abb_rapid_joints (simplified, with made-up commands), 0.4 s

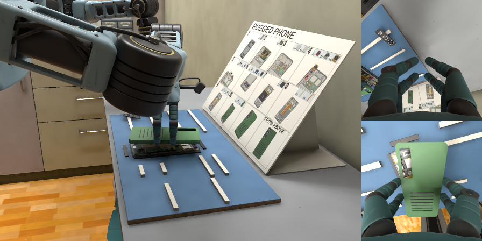R joints 69 19 -82 98 -109 94 0, 417 -10 60, -1 -1 -100, -22 -98 1, 76, tips 19 -46 131, 19 47 131, -19 47 131, -19 -46 132. L joints 48 70 -49 116 -103 89 101, 446 296 115, 12 -7 -99, 50 87 0, 12, tips 19 14 131, 19 -14 131, -19 -14 131, -19 14 131. Torso joints 758. Base. Camera 264 -749 384, 23 90 -36, 97 -24 2
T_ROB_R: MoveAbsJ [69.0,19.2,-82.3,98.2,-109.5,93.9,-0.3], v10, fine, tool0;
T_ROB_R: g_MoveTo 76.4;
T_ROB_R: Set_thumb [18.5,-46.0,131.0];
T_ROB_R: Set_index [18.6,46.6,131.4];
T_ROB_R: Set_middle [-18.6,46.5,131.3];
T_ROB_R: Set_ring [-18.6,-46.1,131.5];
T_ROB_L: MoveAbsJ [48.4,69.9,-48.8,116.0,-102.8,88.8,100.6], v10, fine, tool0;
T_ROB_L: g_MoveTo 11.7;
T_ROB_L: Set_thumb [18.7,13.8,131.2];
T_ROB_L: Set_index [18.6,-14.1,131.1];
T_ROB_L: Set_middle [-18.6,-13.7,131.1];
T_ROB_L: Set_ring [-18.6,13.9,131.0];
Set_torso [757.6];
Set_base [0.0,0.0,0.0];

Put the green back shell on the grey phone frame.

T_ROB_R: MoveAbsJ [68.7,17.0,-84.6,95.8,-110.4,90.7,-12.1], v50, fine, tool0;
T_ROB_R: g_MoveTo 61.8;
T_ROB_R: Set_thumb [18.5,-43.3,131.1];
T_ROB_R: Set_index [18.6,41.9,131.8];
T_ROB_R: Set_middle [-18.6,41.3,131.8];
T_ROB_R: Set_ring [-18.6,-41.9,131.9];
T_ROB_L: g_MoveTo 12.1;
T_ROB_L: Set_thumb [18.8,14.0,131.3];
T_ROB_L: Set_index [18.6,-14.4,131.2];
T_ROB_L: Set_middle [-18.6,-13.8,131.1];
T_ROB_L: Set_ring [-18.6,14.4,131.3];
Set_base [-0.1,0.1,0.0];
